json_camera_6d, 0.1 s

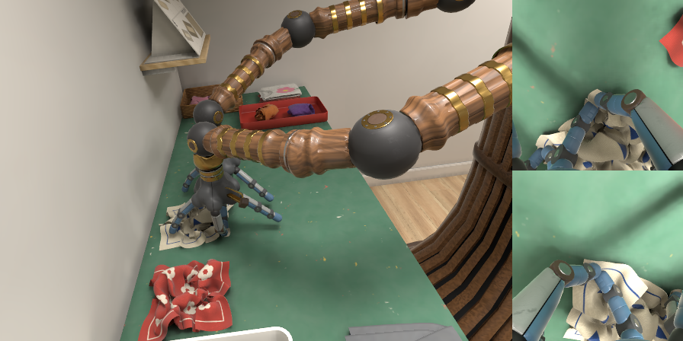R -100 86 1075, 11 84 53, -34 53 -77, 0, tips 0 -7 177, 153 0 150, 0 8 176, -141 0 161. L -90 164 948, 11 84 53, 1 53 -85, 0, tips 0 7 177, 153 0 151, 0 -12 178, -140 0 160. Base. Camera 644, -10 -84 -52
{"right": {"position": [-0.100, 0.086, 1.075], "rotation": [0.933, 0.101, -0.345, -0.344, 0.533, -0.773], "gripper": 0.000, "thumb": [0.000, -0.007, 0.177], "index": [0.153, 0.000, 0.150], "middle": [0.000, 0.008, 0.176], "ring": [-0.141, 0.000, 0.161]}, "left": {"position": [-0.090, 0.164, 0.948], "rotation": [0.994, -0.096, -0.052, 0.007, 0.532, -0.846], "gripper": 0.000, "thumb": [0.000, 0.007, 0.177], "index": [0.153, 0.000, 0.151], "middle": [0.000, -0.012, 0.178], "ring": [-0.140, 0.000, 0.160]}, "base": [0.000, 0.000, 0.000]}

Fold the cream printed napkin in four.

{"right": {"position": [-0.100, 0.086, 1.075], "rotation": [0.933, 0.101, -0.345, -0.344, 0.533, -0.773], "gripper": 0.000, "thumb": [0.000, -0.006, 0.176], "index": [0.154, 0.000, 0.150], "middle": [0.000, -0.001, 0.171], "ring": [-0.140, 0.000, 0.161]}, "left": {"position": [-0.090, 0.164, 0.948], "rotation": [0.994, -0.096, -0.052, 0.007, 0.532, -0.847], "gripper": 0.000, "thumb": [0.000, 0.005, 0.176], "index": [0.153, 0.000, 0.150], "middle": [0.001, 0.000, 0.170], "ring": [-0.140, 0.000, 0.160]}, "base": [0.000, 0.000, 0.000]}
